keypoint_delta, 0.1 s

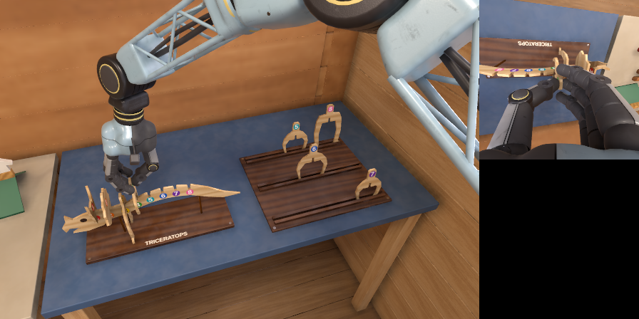R -266 579 559, -19 98 -6, -94 -19 -28, 1, tips 0 -11 176, 30 4 176, 0 13 179, -30 5 176. Camera 778, 0 68 73, 100 1 0

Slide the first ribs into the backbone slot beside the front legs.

R500506500496499499505500502t500508497i500500500m500486494r500501500
